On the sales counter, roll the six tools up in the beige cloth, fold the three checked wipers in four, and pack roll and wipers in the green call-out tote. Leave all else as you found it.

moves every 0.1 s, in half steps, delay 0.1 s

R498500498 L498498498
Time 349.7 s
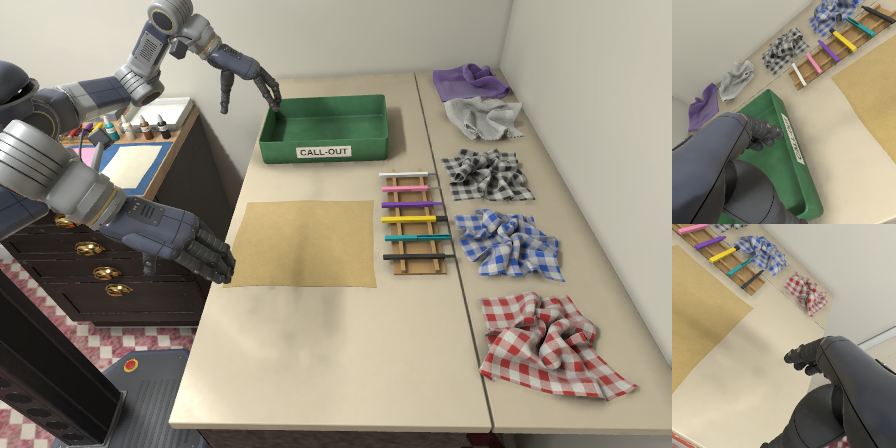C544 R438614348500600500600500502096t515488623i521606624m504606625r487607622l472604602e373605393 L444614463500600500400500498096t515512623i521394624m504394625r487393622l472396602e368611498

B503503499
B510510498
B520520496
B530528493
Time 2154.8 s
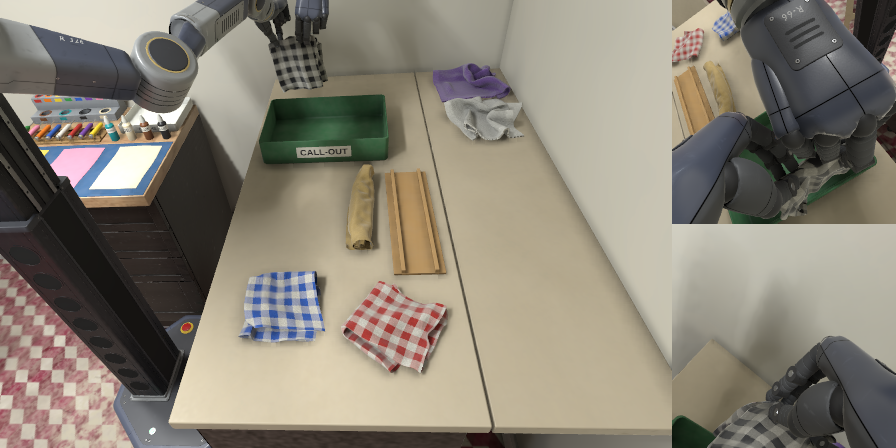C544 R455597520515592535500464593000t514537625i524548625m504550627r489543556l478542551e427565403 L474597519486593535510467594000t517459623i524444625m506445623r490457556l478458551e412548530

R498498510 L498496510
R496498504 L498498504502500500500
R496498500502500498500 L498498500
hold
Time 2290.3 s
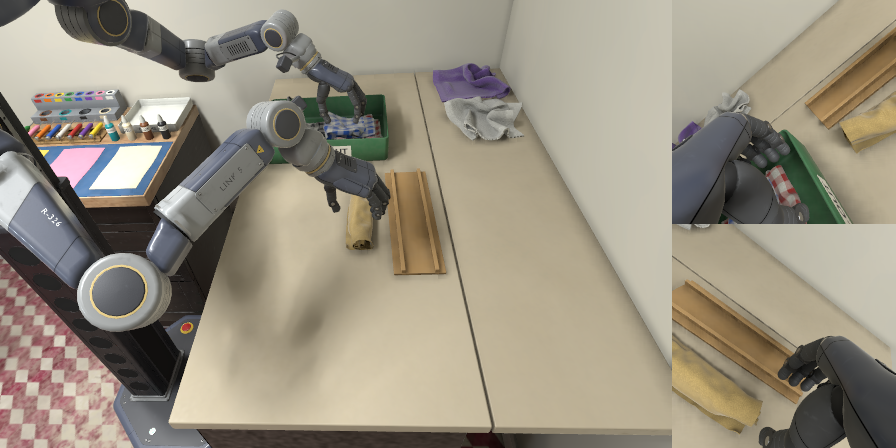C544 R500631395499599511600500506054t515512624i521581626m504582625r488582622l473583609e427602328 L496632474506600493402507516055t515488624i521418626m504418625r488418622l473416609e402608518

R500514500 L511512470
R500514502500502500500 L513512470498502502500
R500514502 L511512470
R502516502498502500500 L511512470500502502500e526492491
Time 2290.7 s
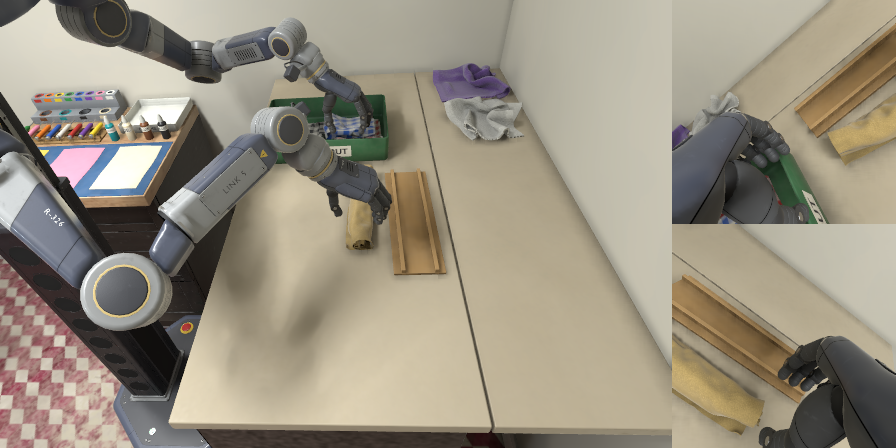C544 R501633395499599511600501504054t515512624i521581626m504582625r488582622l473583609e427603329 L498634468504600493402505517055t515488624i521418626m504418625r488418622l473416609e407608516

R502516502 L511512470
R502516502 L513512470500502502500
R502516502500502500500 L511512470
R502516502 L511510470500500502500
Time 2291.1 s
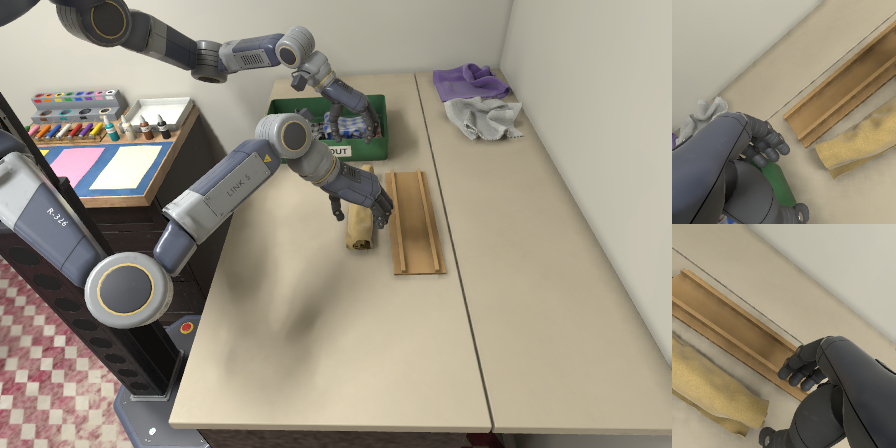C544 R502638396499600510600501503054t515512624i521581626m504582625r488582622l473583609e427605330 L502638461502600492402503518055t515488624i521418626m504418625r488418622l473416609e413607512

R500514502 L511512470500500504500
R500512502498502500500 L511512470
R500512502 L511512472500502502500
R500510500 L511512472500502502500
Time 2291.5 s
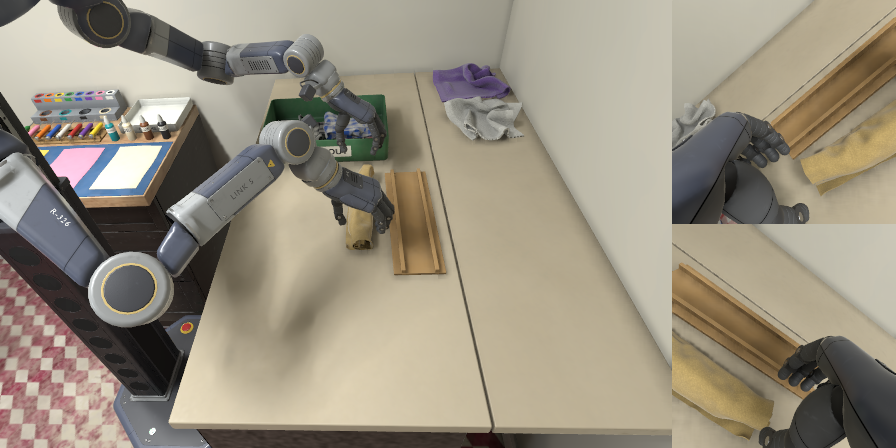C544 R503641397499600509600501502054t515512624i521581626m504582625r488582622l473583609e427606332 L505641454499600492402501519055t515488624i521418626m504418625r488418622l473416609e418607509

R500508500e502496498 L511508474
R500506500 L507508478500500502500
L505506486
R498500500 L502502490
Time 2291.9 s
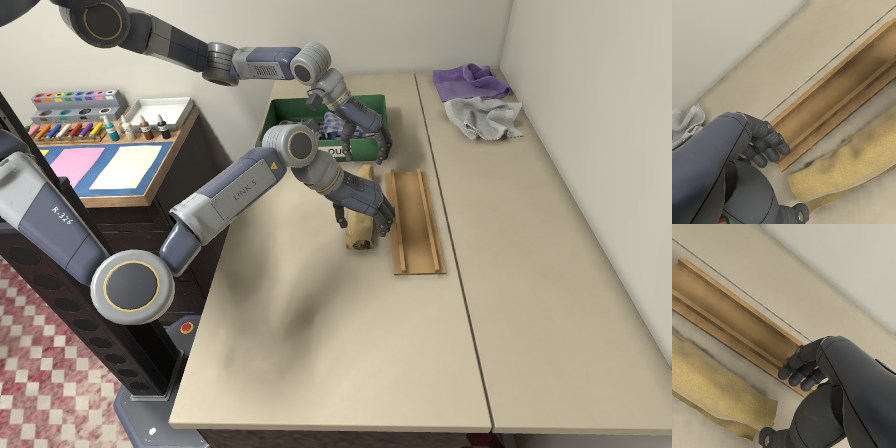C544 R503643397499600509600501502054t515512624i521581626m504582625r488582622l473583609e427605331 L507643450497600492402499519055t515488624i521418626m504418625r488418622l473416609e421606506

hold
hold
hold
R498500498 L496500500
R498502498500502500500 L496502500
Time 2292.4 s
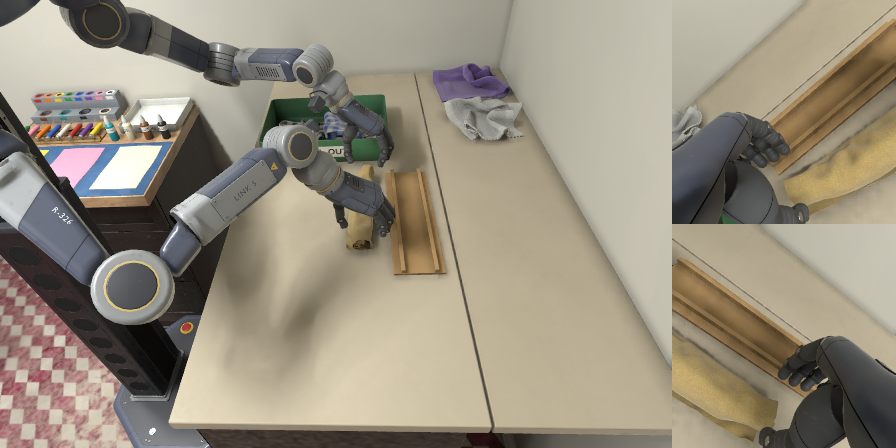C544 R503643397499600509600501502054t515512624i521581626m504582625r488582622l473583609e427605331 L508643448497600492402499519055t515488624i521418626m504418625r488418622l473416609e422606505

R498506500 L498506500
R496508500 L498508500
R496510500498500498500 L496510500
R498510500 L496510500
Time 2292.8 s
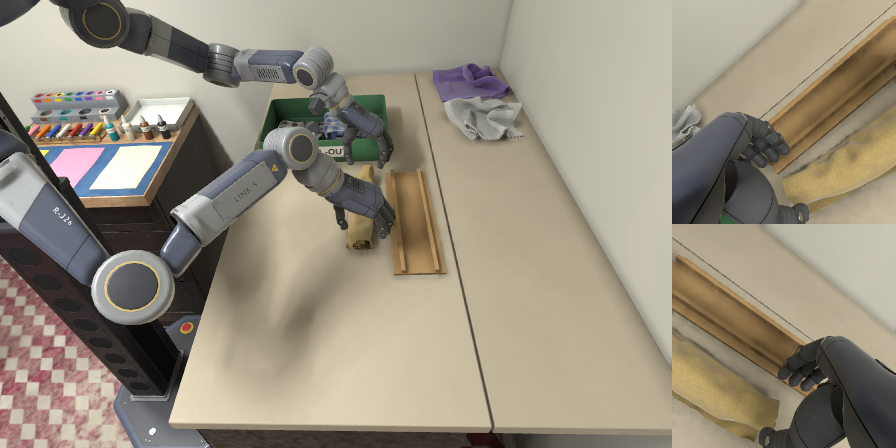C544 R503645397499600508600501501054t515512624i521581626m504582625r488582622l473583609e426606332 L508645449497600492402499519055t515488624i521418626m504418625r488418622l473416609e421607505

R498510500500502500500 L498508500
R498510500 L498508500502498498500e502498500
R498510500498502500500 L496510500
R496510500 L498510500
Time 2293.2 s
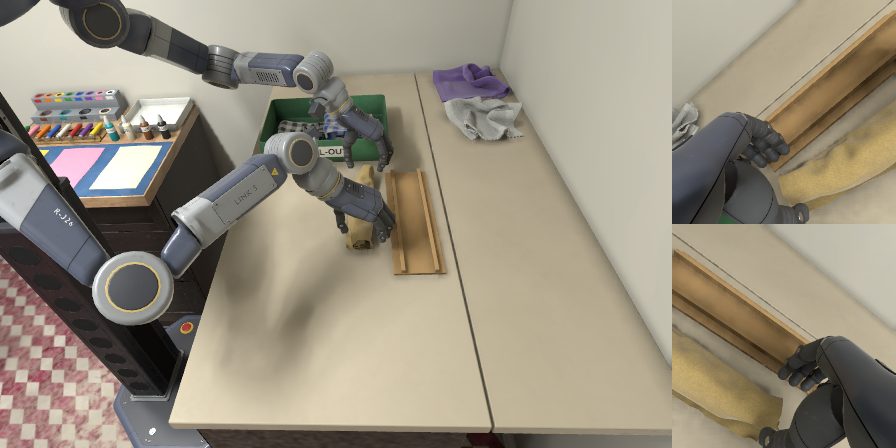C544 R503647397499600508600501500054t515512624i521581626m504582625r488582622l473583609e426607332 L508647449498600493402499519055t515488624i521418626m504418625r488418622l473416609e421607505

R496510500 L498510500
R498510500 L496510498
R498510500 L496510500502498500500
R498510500498502500500 L498510500
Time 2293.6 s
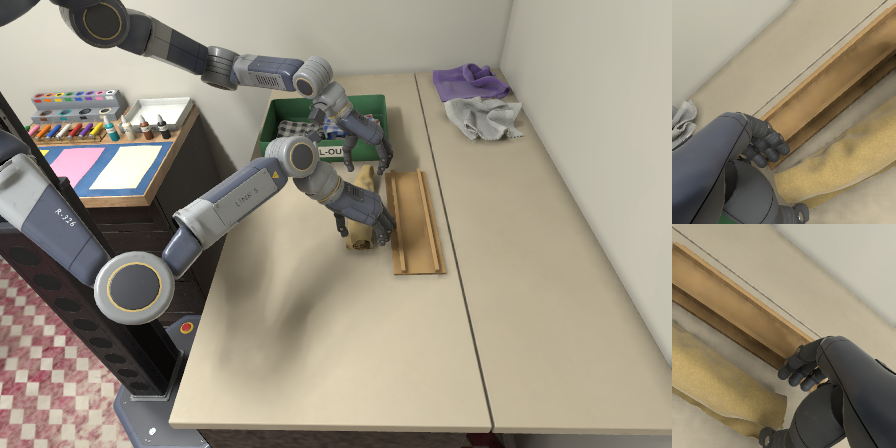C544 R503650397499600507600501499054t515512624i521581626m504582625r488582622l473583609e426608333 L507650449498600493402499518055t515488624i521418626m504418625r488418622l473416609e420609505

R498510500 L498510500
R496508500 L498508500
R496508500 L498508500
R498508500 L496508500
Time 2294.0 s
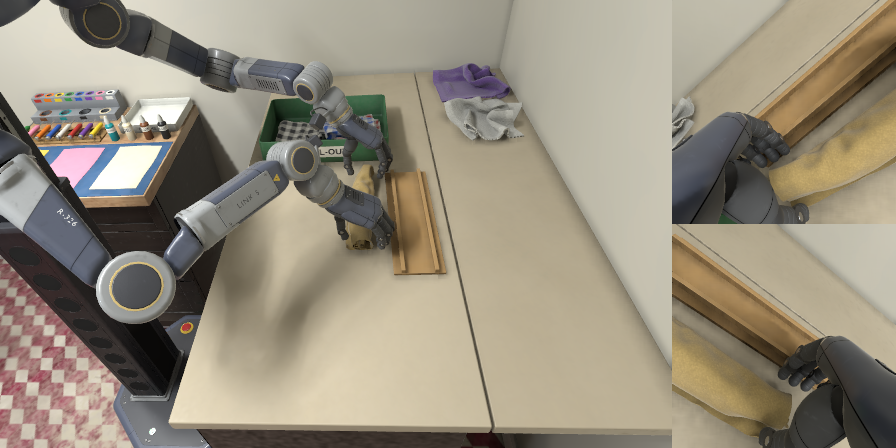C544 R503652397499600506600501499054t515512624i521581626m504582625r488582622l473583609e425609334 L508652449498600494402499518055t515488624i521418626m504418625r488418622l473416609e420609504

R498508500 L496508498
R498506498 L498506500
R498506498 L498506500
R498508498 L498506500
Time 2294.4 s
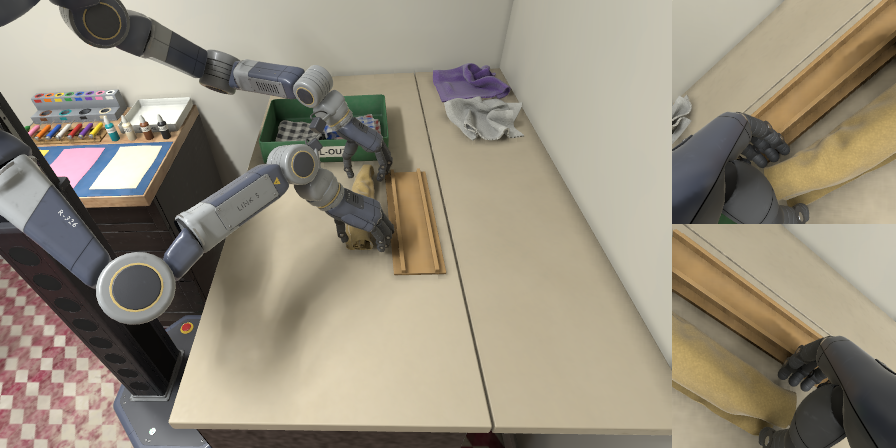C544 R503654397499600506600501499054t515512624i521581626m504582625r488582622l473583609e425609334 L507654449498600494402499518055t515488624i521418626m504418625r488418622l473416609e419610504

R498508500 L498508498502500498500
R498506500498500500500 L498506498
R496506500 L498506500
R498504500 L498504500
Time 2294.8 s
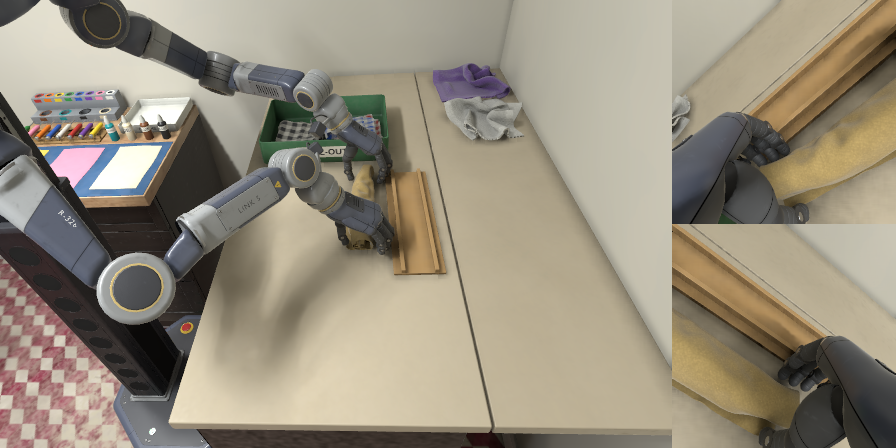C544 R503656397499600505600501498054t515512624i521581626m504582625r488582622l473583609e425610335 L507656449499600495402500518055t515488624i521418626m504418625r488418622l473416609e419611503

R498502500 L496502500
R498500500
L498500500
hold
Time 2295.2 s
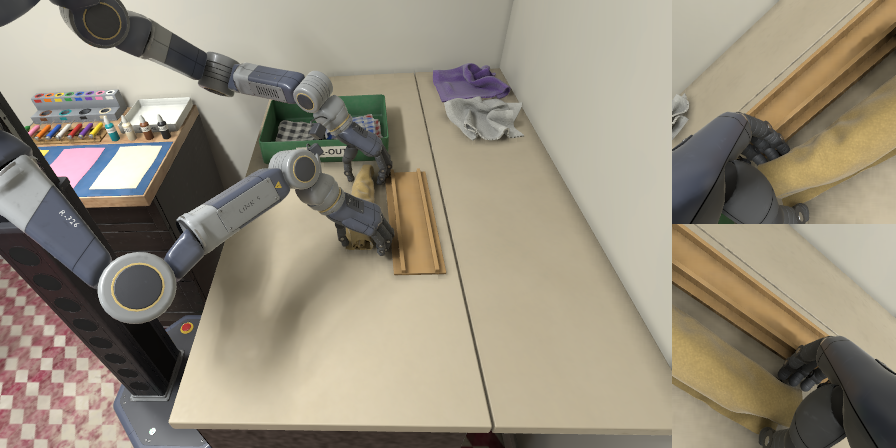C544 R503657397499600505600501498054t515512624i521581626m504582625r488582622l473583609e425610335 L507657449499600495402500518055t515488624i521418626m504418625r488418622l473416609e418611503

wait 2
Rt500503500i500497500m500497500r500497500l500496500 Lt500497500i500503500m500503500r500503500l500505500
R498498498t500505500i500495500m500495500r500495500l500494500 Lt500495500i500505500m500505500r500505500l500506500
R496498498m500495500l500494500 L498496498m500505500r500505500l500506500
R496496498t500504500i500494500m500495500r500495500l500494500 Lt500496500i500505500m500505500r500505500l500506500
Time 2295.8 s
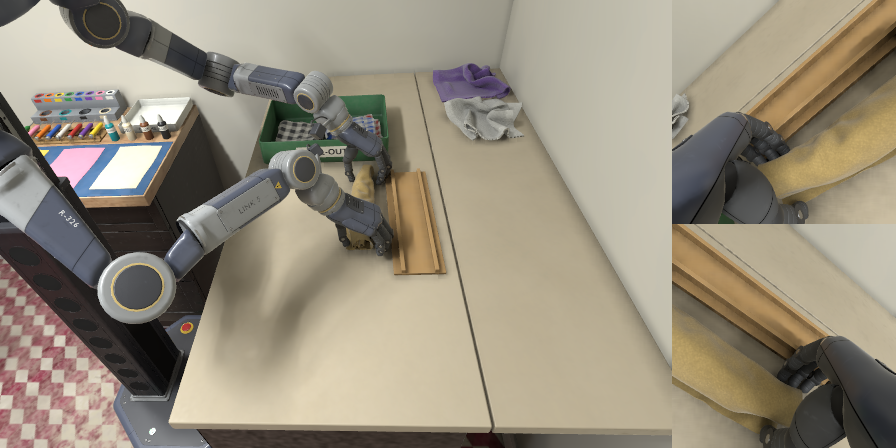C544 R503657397499600505600501498048t515515624i521577626m504578625r488579622l473579609e425610335 L507657449499600495402500518048t515485624i521422626m504422625r488421622l473421609e418611503

Rt500504500i500494500m500495500r500495500l500494500 L498496498500498502500t500496500i500506500m500505500r500505500l500506500
Rt500504500i500494500m500495500r500495500l500494500 L498496498t500496500i500506500m500505500r500505500l500506500
Rt500504500i500494500m500495500r500495500l500495500 L498496498t500496500i500506500m500505500r500505500l500505500
R498496500t500504500i500494500m500495500r500494500l500495500 Lt500496500i500506500m500505500r500505500l500505500
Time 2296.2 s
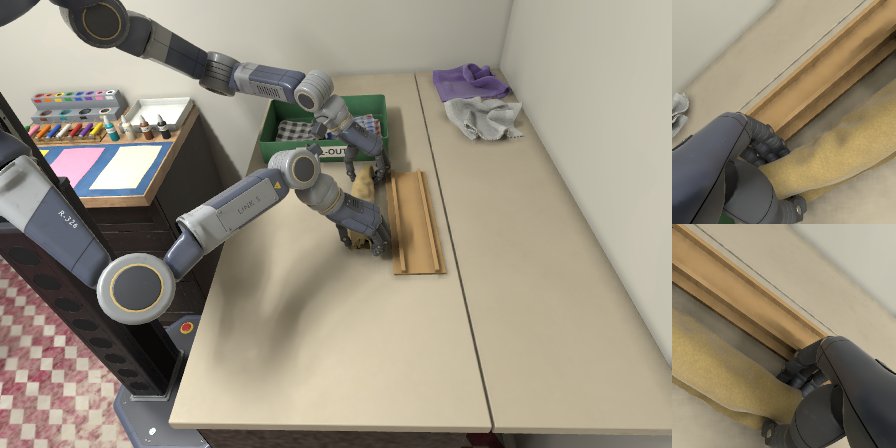C544 R503657397499600505600501498037t515520624i521571626m504572625r488573622l473572609e424610335 L508657449498600495401499517037t515480624i521428626m504427625r488427622l473428609e419611503

Rt500504500i500494500m500495500r500494500l500495500 Lt500496500i500506500m500505500r500505500l500505500
Rt500504500i500494500m500495500r500494500l500495500 Lt500496500i500506500m500505500r500505500l500505500
Rt500504500i500494500m500495500r500494500l500495500 Lt500496500i500506500m500505500r500505500l500505500
Rt500505500i500494500m500495500r500494500l500495500 Lt500496500i500506500m500505500r500505500l500504500
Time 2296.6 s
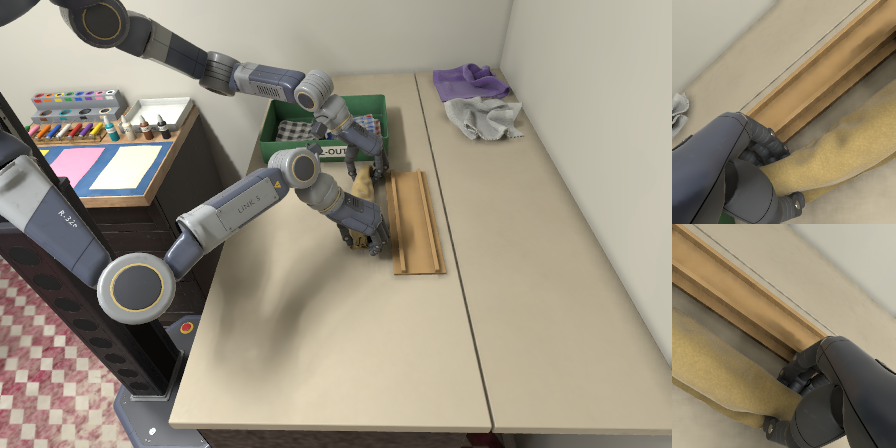C544 R503656397499600505600501498026t515524624i521563626m504566625r488566622l472566609e425610335 L508656449498600495401499517027t515476624i521435626m504434625r488433622l473434609e419611503

Rt500505500i500494500m500495500r500494500l500495500 Lt500495500i500507500m500505500r500505500l500504500
Rt500505500i500493500m500495500r500494500l500496500 Lt500495500i500507500m500505500r500505500l500504500
Rt500505500i500493500m500495500r500494500l500495500 Lt500495500i500507500m500505500r500505500l500504500
Rt500505500i500493499m500495500r500494500l500495500 Lt500495500i500507499m500505500r500505500l500504500
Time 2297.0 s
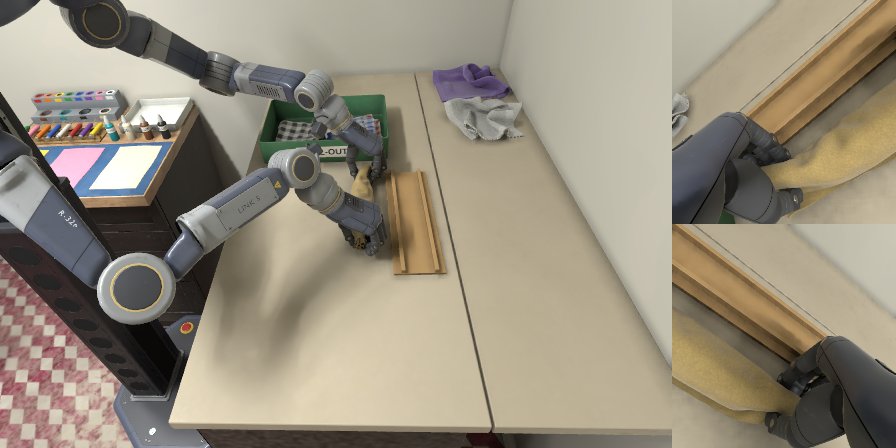C544 R503656397499600505600501498014t515529625i521556626m504560626r488559622l472560609e425610335 L508656449498600495401499517014t515471624i521443626m504440625r488439622l472439609e419611503

Rt500505500i500492499m500494500r500494500l500495500 Lt500495500i500507499m500505500r500505500l500504500
Rt500506500i500493498m500494500r500494500l500495500 Lt500495500i500507499m500505500r500505500l500504500
Rt499506500m500494500r500494499l500495500 Lt499494500i500506499m500505500r500505500l500504500
Rt499507500m500494500r500494499l500495500 Lt499492499i500506498m500506499r500505500l500504500
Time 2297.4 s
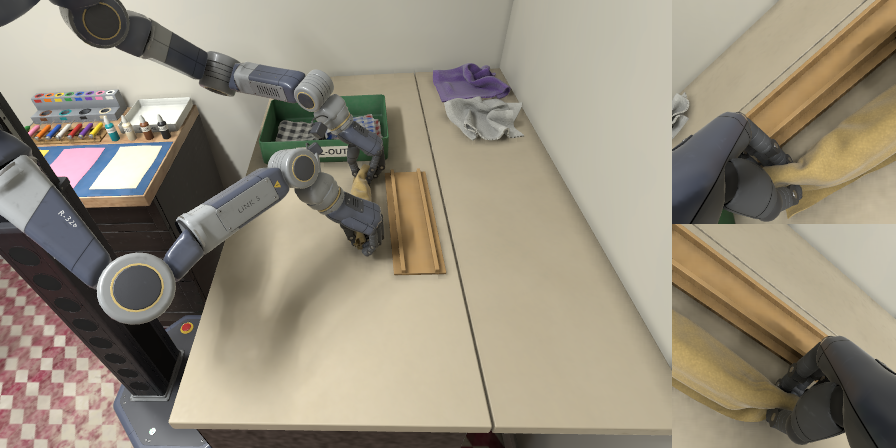C544 R503656397499600505600501498003t516534625i521550625m504553626r488551622l472553609e425610335 L508656449498600495401499517006t515468625i521449626m504445626r488446622l472444609e419611503

Rt499508499m500494499l501496500 Lt500496499i500503499m500506499r500505500l500504500
Rt500510497m500497498 Lm500506499r500505500l500505500
Rt501520493i499490496m501494497 Lt500492498m500501499r500504500
Rt503529488i498485493m501492495 Lt500482495i499509497m500503498
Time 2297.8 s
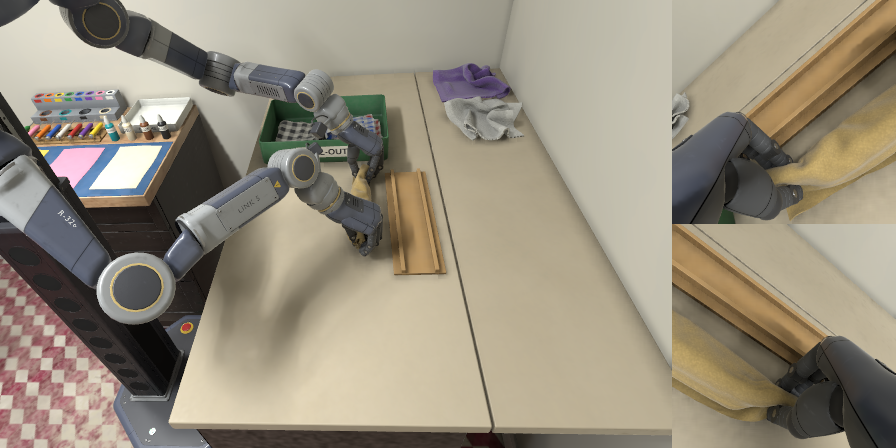C544 R503656397499600505600501498001t515535626i521551626m504551626r488547621l473549609e425610335 L508656449498600495401499517005t516469626i521448626m504449626r488451622l472449609e419611503

Rt503531487i498483493m501491496 Lt502472490i498513494m501505496
Lt502468487i498517493m501507496
R498500498t503530487 Lm501508496
hold
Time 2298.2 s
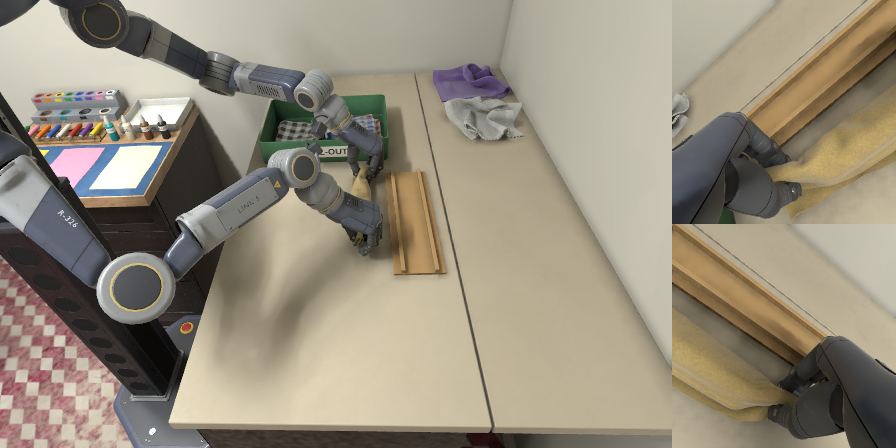C544 R503656397499600505600501498000t515536625i519551626m504550626r488547621l473549609e425610335 L507656449498600495401499517003t516465625i520447626m504449625r488453622l472450609e419611503

L498500500
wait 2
L498500500
hold
R498498500 L498498500
R498496500502498498500 L498496500
R498494500 L498494498500502500500
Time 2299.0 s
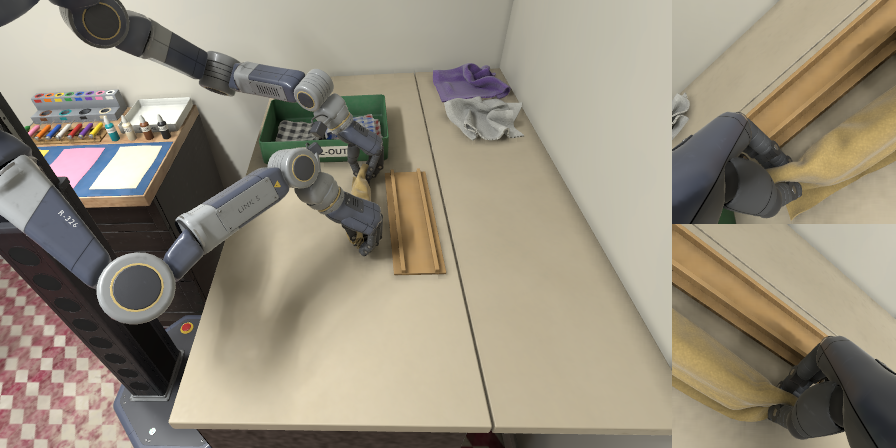C544 R503656397499600505600501499000t515536625i519551626m504550626r488547621l473549609e425610335 L507656449498600495401499517003t516466625i521448626m504448626r488453622l472451609e419611503

R496494500502498500500e504492494 L498494498
R498492500 L498494498
R498492500 L498492498498502500500
R498492500502498500500
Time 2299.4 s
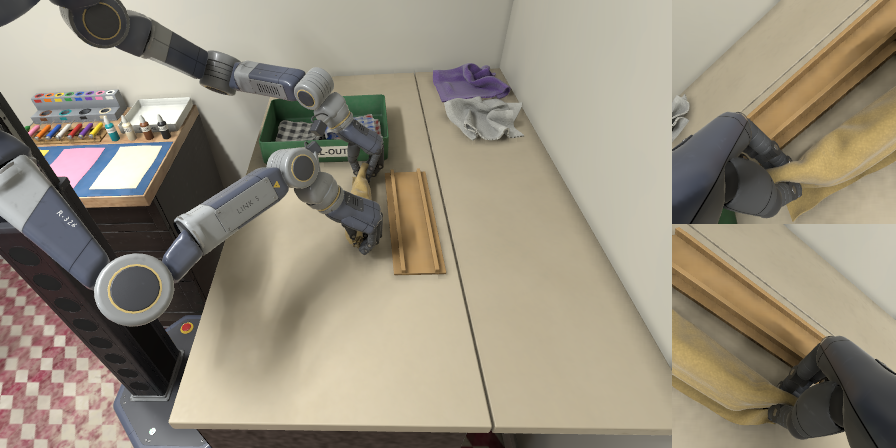C544 R503655397499600507600501500000t515536625i519551626m504550626r488547621l473549609e425609333 L507655448497600494402499518003t516466625i521448626m504449626r488453622l472451609e419610503

R498494500 L498494500
R498494500 L496492498500502500500
R498494500500498500500 L496492498
R498492502502498500500 L498494500498502500500
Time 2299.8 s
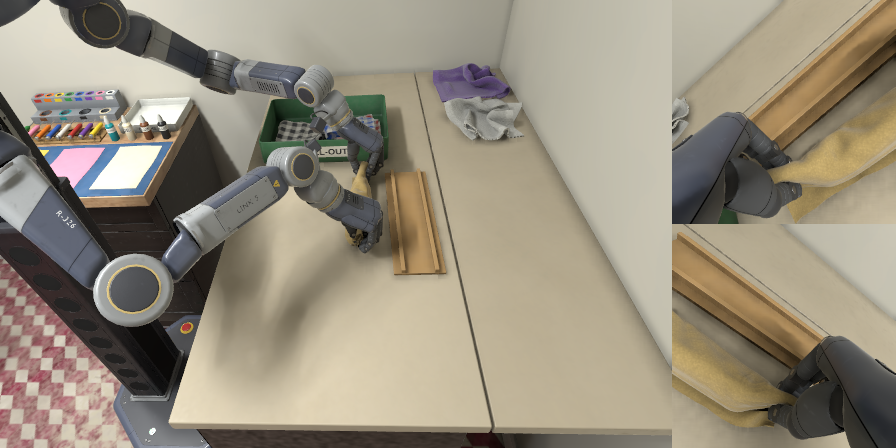C544 R503654397499600507600501501000t515536625i519551626m504550626r488547621l473549609e425609333 L507654448497600494402499519003t516466625i521448626m504449626r488453622l472451609e419610503

R498492500502498500500 L498494498
R498492500 L498492498
R498492500502498500500 L496492498498502500500e506492506
R496492500 L496492498
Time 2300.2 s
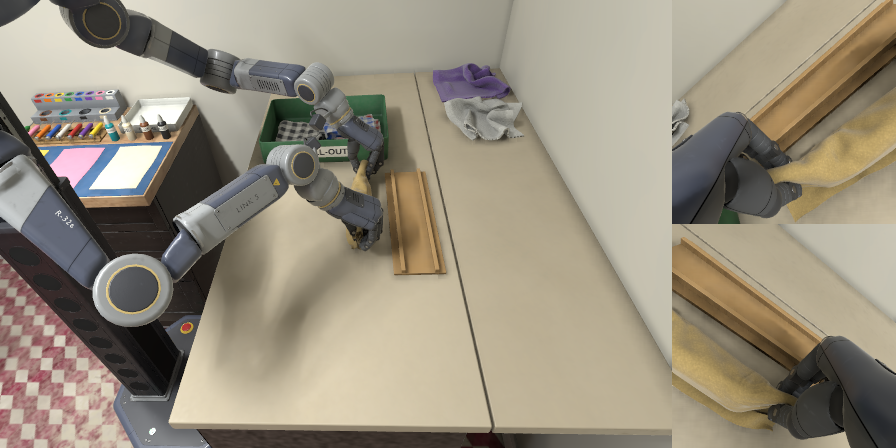C544 R503653398499600508600501502000t515536625i519551626m504550626r488547621l473549609e425609333 L507653448497600492402499520003t516466625i521448626m504449626r488453622l472451609e420610504

R498492500502498500500 L498492500500502500500
R498492500 L498492498500502500500
R498492500502498500500 L498492498498502500500
R498492500 L498492498498502500500
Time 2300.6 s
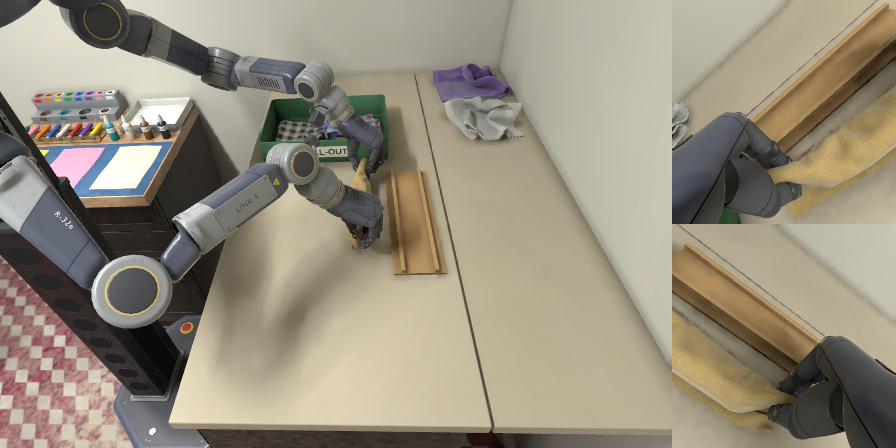C544 R503651398499600509600501504000t515536625i519551626m504550626r488547621l473549609e425608332 L507651448497600492402499522003t516466625i521448626m504449626r488453622l472451609e420608505

R498492500500498498500 L498492500498502500500
R496492502500498500500 L496492498
R496492500502498500500 L496492498500502500500
R498492500502498500500 L498492498
